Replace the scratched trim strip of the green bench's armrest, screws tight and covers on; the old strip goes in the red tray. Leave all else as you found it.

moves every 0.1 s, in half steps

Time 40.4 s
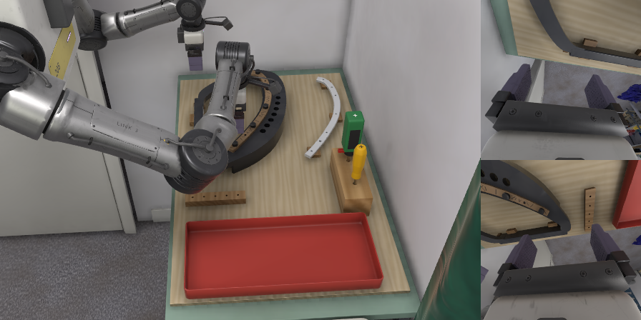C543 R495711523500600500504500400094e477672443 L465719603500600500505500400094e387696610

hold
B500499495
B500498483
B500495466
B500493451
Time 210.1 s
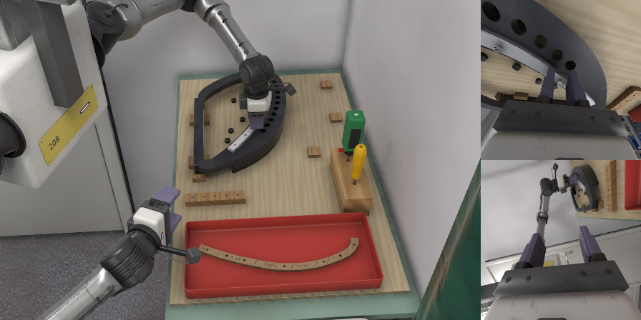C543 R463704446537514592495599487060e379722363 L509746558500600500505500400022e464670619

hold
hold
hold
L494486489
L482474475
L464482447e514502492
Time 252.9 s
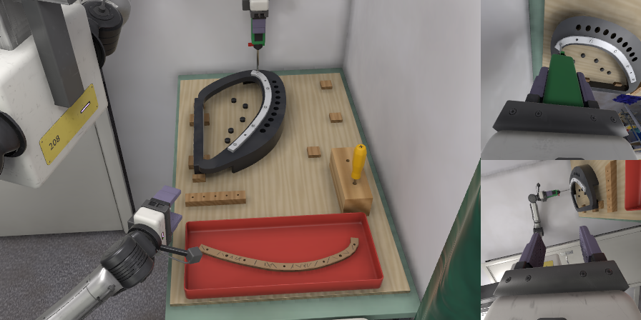C543 R463704447537514592495599487060e379722363 L512706626500600499505500400042e431647632

hold
L498514498
hold
hold
hold
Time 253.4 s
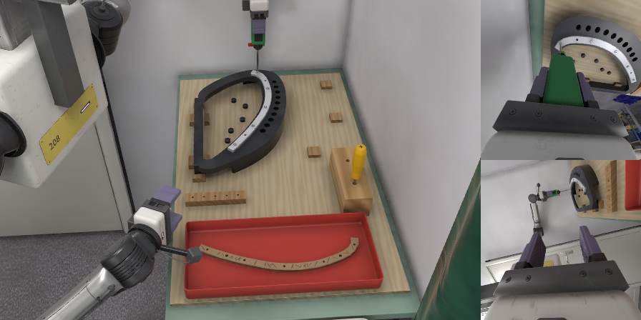C543 R463704447537514592495599487060e379722363 L512706626500600500505500400042e432647632

hold
hold
hold
L498514498
hold
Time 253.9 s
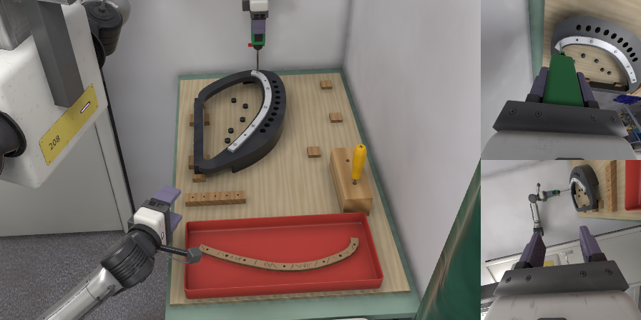C543 R463704447537514592495599487060e379722363 L512707626500600500505500400042e432647632

hold
hold
hold
hold
hold
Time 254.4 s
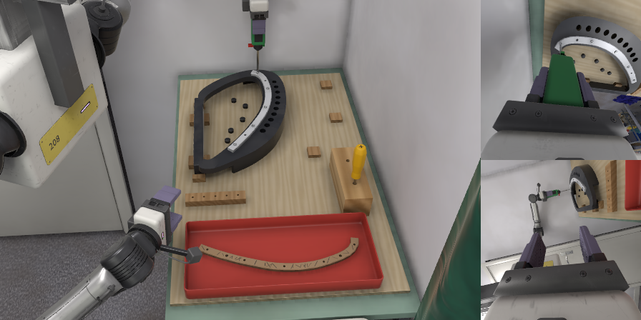C543 R463704447537514592495599487060e379722363 L512707626500600500505500400042e432647632

hold
hold
hold
hold
hold
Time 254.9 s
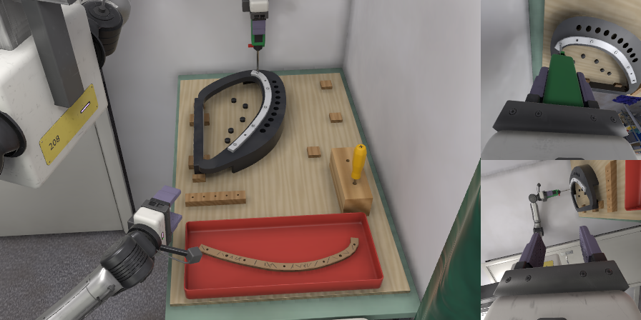C543 R463704447537514592495599487060e379722363 L512707626500600500506500400042e432647632

hold
hold
hold
hold
hold
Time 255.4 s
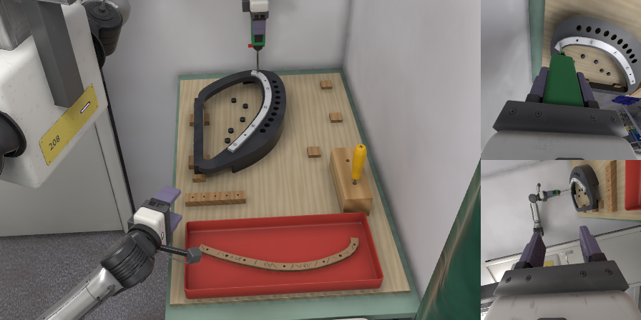C543 R463704447537514592495599487060e379722363 L512707625500600500507500400042e432647632

hold
hold
hold
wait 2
L500504500
L500498500
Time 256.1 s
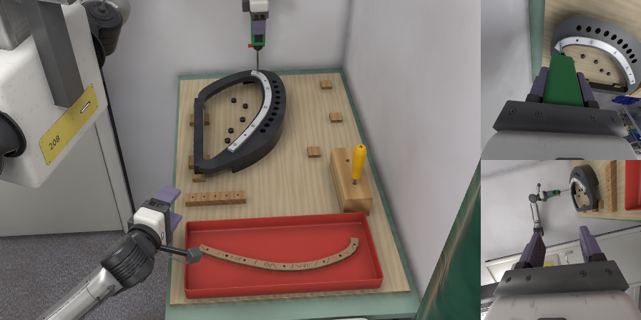C543 R463704447537514592495599487060e379722363 L512707626500600500507500400042e432647632

L500498500500496500500
L500496500500490500500
L502488500500492500500
L502478498
L503466492
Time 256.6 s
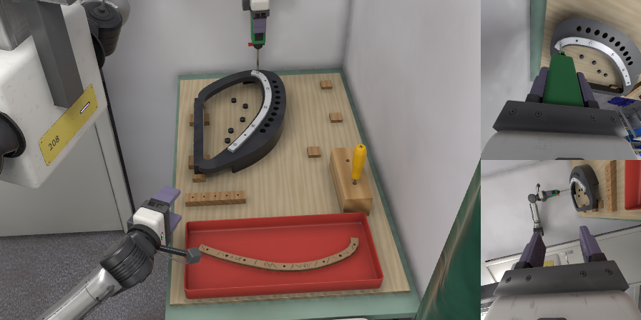C543 R463704446537514592495599487060e379722363 L512705625500600500512500401042e431647632

L511458482
L526468452
L544486420
L550496407500502500500
L550498407
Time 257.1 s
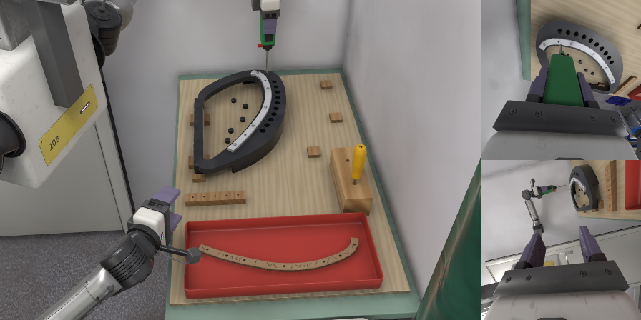C543 R463704446537514592495599487060e379722363 L520699610500600500511500401042e441650630

L548498407500502500500
L548496407
L550496407500502500500
L550498407
L550498407500502500500
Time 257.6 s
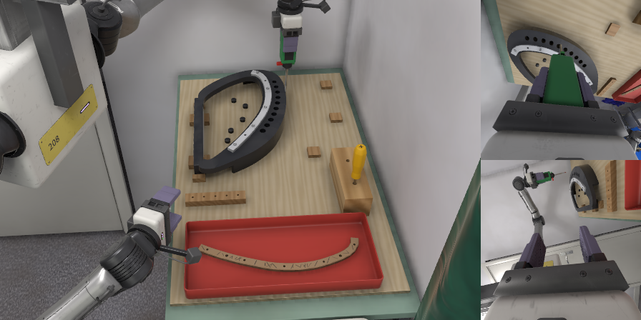C543 R463704446537514592495599487060e379722363 L534699585499600500510500400042e461659622

L548496407e573518452
L550496407
L550494409498502498500
L548496407
L548498407500502500500
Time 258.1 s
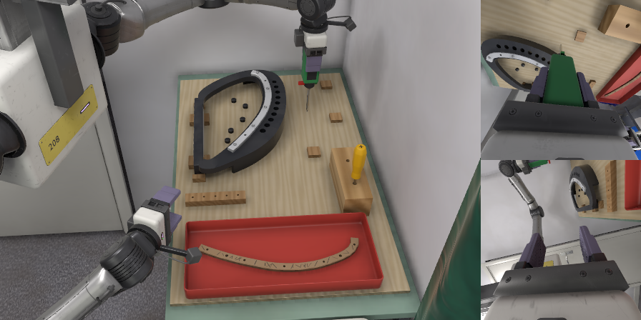C543 R463704446537514592495599487060e379722363 L547698559500600500508500400042e481664606

L550498407
L550496407500502500500
L548496407
L548496407500502498500
L548496407
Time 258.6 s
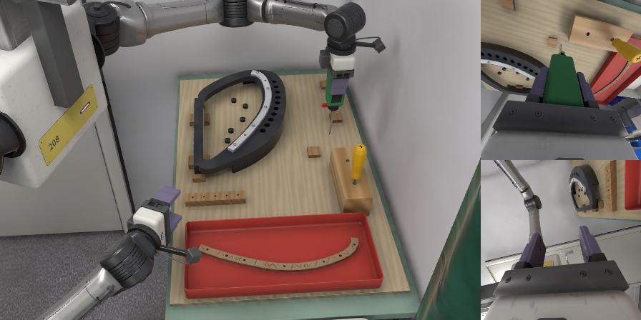C543 R463704446537514592495599487060e379722363 L560698534499600500507500400042e497666584

L548498411500502500500e542490406
L541508428e530490422
L529518450
L514516476
hold
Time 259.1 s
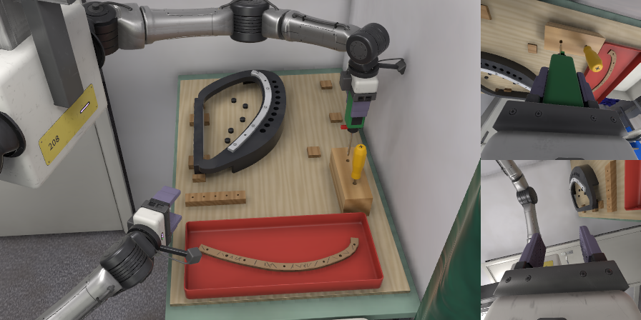C543 R463704446537514592495599487060e379722363 L569701517499600500506500400042e505665565

hold
hold
hold
hold
L502510500
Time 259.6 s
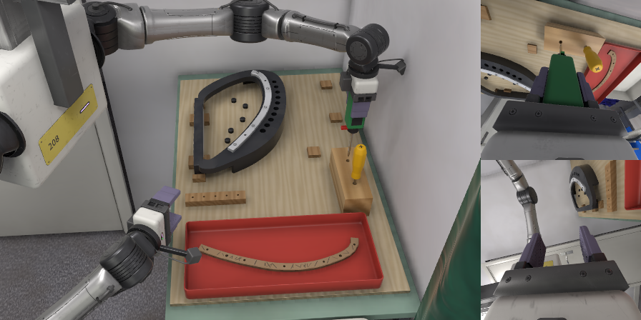C543 R463704446537514592495599487060e379722363 L569701517499600500506500400042e505665565

L504524503
L502532500
L500534500
L500548500
L502562500
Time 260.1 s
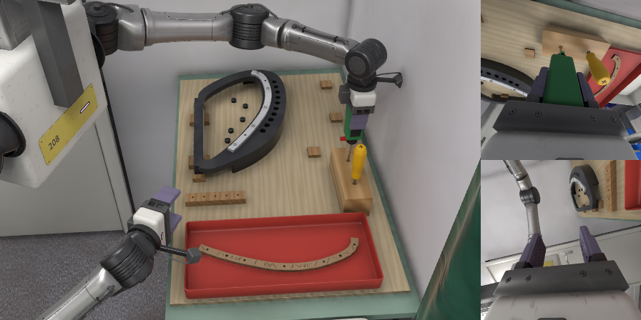C543 R463704446537514592495599487060e379722363 L570712517499600500506500400042e504670565

L500558500
L500542500500500498522
L502520500
hold
hold
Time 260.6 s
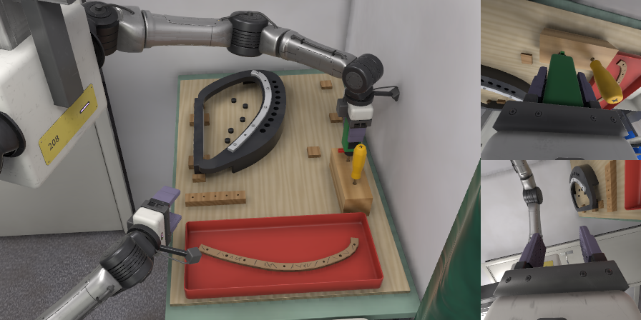C543 R463704446537514592495599487060e379722363 L570720517500600500506500400050e503675565

hold
hold
hold
hold
hold
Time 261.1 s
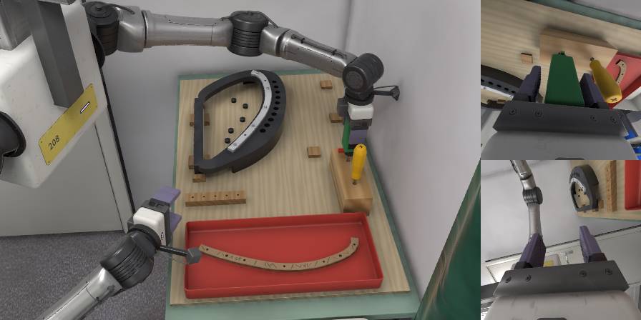C543 R463704446537514592495599487060e379722363 L570720517500600500506500400064e503675565

hold
hold
L480490499500500500506
L456480499500500500466
L428488508
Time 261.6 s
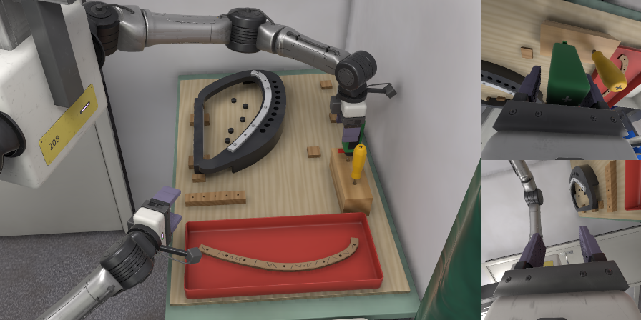C543 R463704446537514592495599487060e379722363 L563717517500600500506500400064e502675569

L406504516e468504580
L399518534
L405528547
L410532554
L409534556
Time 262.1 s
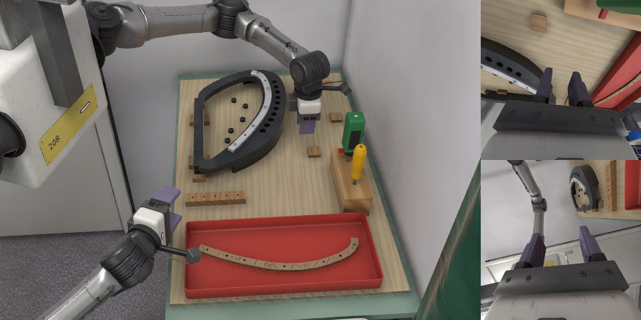C543 R463704446537514592495599487060e379722363 L538723528501600500506500400030e491677591

L407534555
L407534555
L410532554
L410532554500502502500
L410534554
